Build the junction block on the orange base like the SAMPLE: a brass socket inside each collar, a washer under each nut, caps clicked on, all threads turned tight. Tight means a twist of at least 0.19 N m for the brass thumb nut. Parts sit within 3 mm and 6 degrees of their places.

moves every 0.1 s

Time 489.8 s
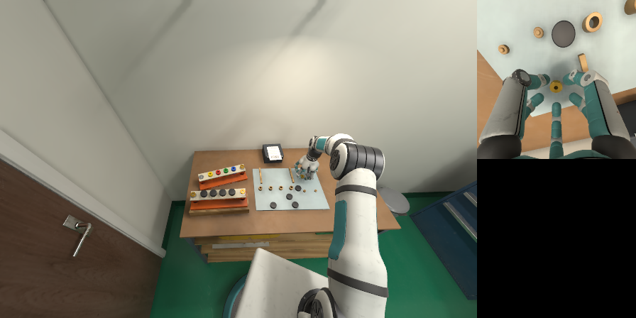C549 R596712404499600500473500596047t500469647i530490647m519525646r482525646l470490646e574589323

R502504498
hold
R500499499
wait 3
R500504499t500504500i497501500m498498500r502497500l502501500
R500509499t500508500i493502500m496495500r504495500l506502500
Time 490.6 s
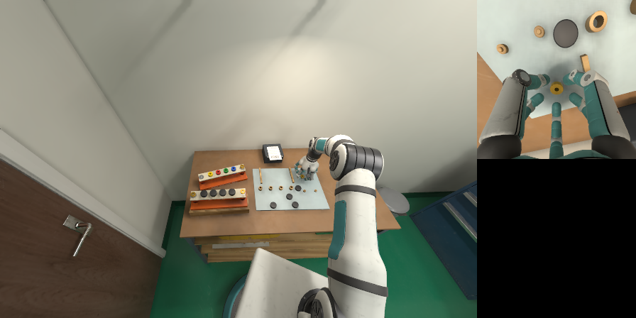C549 R596714404500600500472500596046t500469647i530490647m519525646r482525646l470490646e575591324

R500510499t500510500i490503500m494493500r505492500l509503500
R501507500t500511500i489504500m493491500r506491500l511503500
Rt500506500i495502500m494492500r503496500l510503500
Rt500504500i495502500m497496500r503496500l505501500
R500499498t500502499i498501499m499499499r501499499l501500499
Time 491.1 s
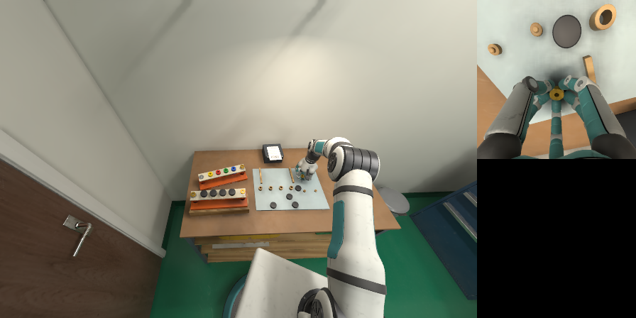C549 R596718404500600500472500596024t500481647i519494647m512516647r488517647l481494647e575594325

Rt500506497i493503496m496495496r505494496l505502497
Rt500510495i488504493m493490493r508489493l511504494
Rt500512494i485505492m491487492r510487492l514505492
Rt500511494
R501498499r509487492
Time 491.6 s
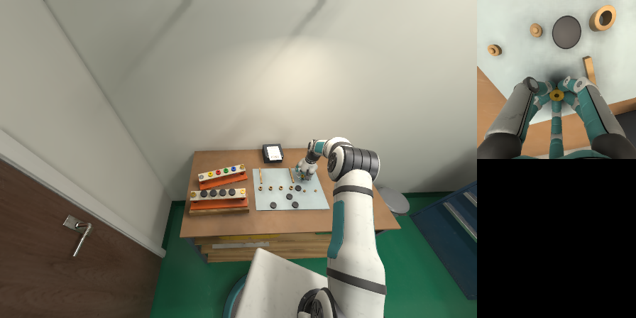C549 R596718404500600500472500596020t500483646i517494646m511516646r489516646l483494646e575594325

R500492499500499500500
R497484498500498500500l512505493
R490473498500494500500
R481464498500488500500
R469460496500481500500
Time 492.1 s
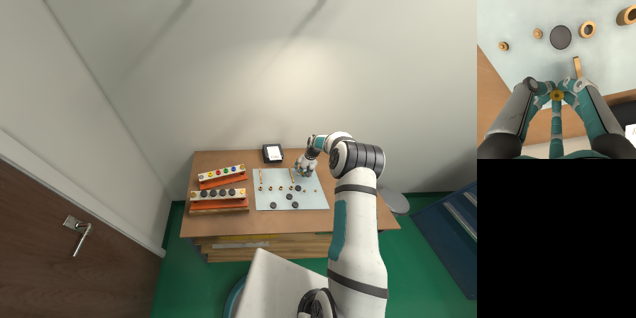C549 R591708404500600500463500593020t500483646i517495646m511516646r489516646l483494645e572585322

R459461495500475500500
R452469495500470500500
R448478495500467500500
R446489495500466500500
R446496495500466500500
